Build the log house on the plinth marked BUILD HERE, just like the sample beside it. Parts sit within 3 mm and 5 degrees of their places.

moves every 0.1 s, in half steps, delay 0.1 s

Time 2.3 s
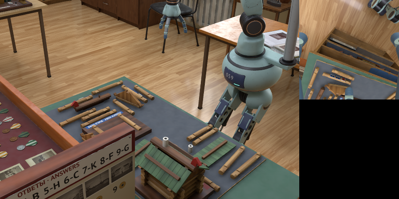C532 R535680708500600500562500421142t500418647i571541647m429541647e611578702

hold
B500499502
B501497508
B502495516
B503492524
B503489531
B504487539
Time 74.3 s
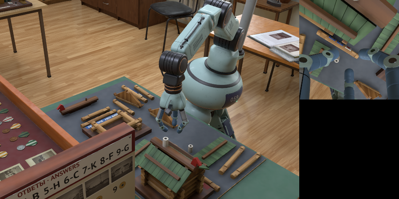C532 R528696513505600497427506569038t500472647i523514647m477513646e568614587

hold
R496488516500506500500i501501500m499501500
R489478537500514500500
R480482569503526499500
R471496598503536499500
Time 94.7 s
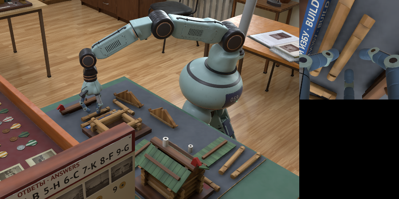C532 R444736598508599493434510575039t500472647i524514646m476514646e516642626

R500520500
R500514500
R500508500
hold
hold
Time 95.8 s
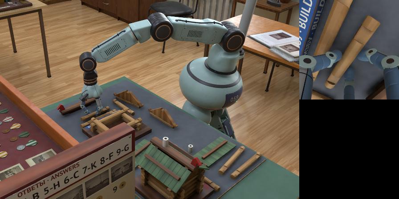C532 R444740598508599493434510574029t500478647i520512647m480512647e516644626

Rt500507497i491495496m509494496
Rt500509496i489493495m511493495
R500498500500498500500m509494495
R505478496500494500500t500511496m506494497
R512454491500486500500i495494497
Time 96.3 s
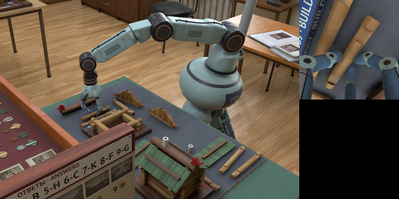C532 R444738598508599493433510573018t500479646i511510643m489510643e516643625

R530436482502462501500i496494498
R550426470503440504500m503494498
R561434463504428502500
R564452462503424499500
R564468462502422496500
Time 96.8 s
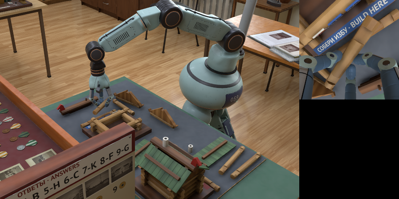C532 R457721590508600500404508527018t500479647i511510644m489510644e526625619

R564478462502424496500
R566488463503424495500
R566496463501424494500
R564506462502426492500
R563514464502432492500
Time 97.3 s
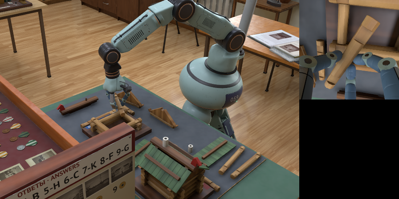C532 R476719580510599508411513456018t500479647i511510644m489510644e537617611

R548522471501448494500
R533526482500466496500
R515520493499484497500
R504508497499496497500
hold
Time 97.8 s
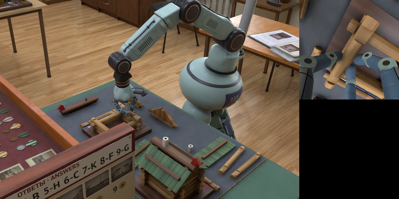C532 R483724576511599512427516433018t500479647i511510644m489510644e540617607

hold
R501500503495500504500
R503500504489500512500
R503502504487500511500
R501502503492500507500
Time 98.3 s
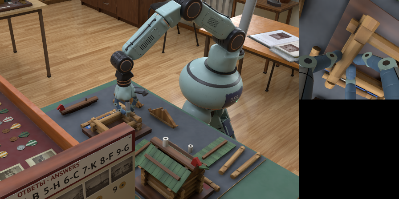C532 R484724576506600505427508433018t500479647i511510644m489510644e542613608

R500506500
R500508500
R502510501t500510496i496494497
R500508500
R500508500
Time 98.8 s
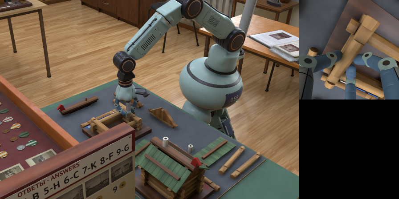C532 R484726576505600504427506432018t500479647i511510644m489510644e542613608

R500506500
R500504500
R500502500
hold
hold
R501500498
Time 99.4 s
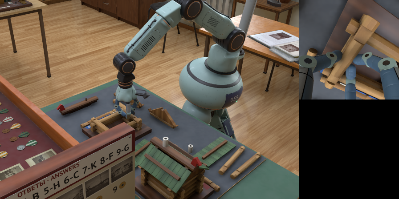C532 R484727576505600504427506432018t500479647i511510644m489510644e542613608

R504500497
hold
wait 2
Rt500506498i498497499m502497499
Rt500501500i500499500m500499500
Rt500498500i502501500m498501500
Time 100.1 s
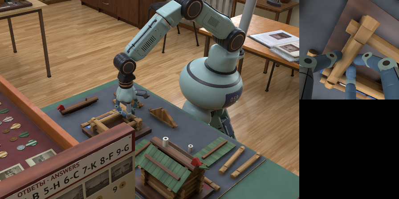C532 R484727576505600504427506432019t500478647i511510644m489510644e542613608

Rt500496500i504502500m496502500
Rt500494500i508503501m492503501
Rt500495499i510503502m490503502
Rt500498499i508502502m492502502
Ri505501502m494501502
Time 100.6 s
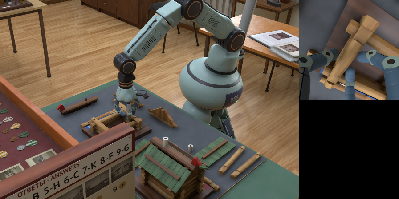C532 R484727576505600504427506432036t500472646i521514645m480514645e542613608

R500490500i503500501
R500470500
R510458494500494500500
R531460485500486500500i501500500
R556468469498474499500
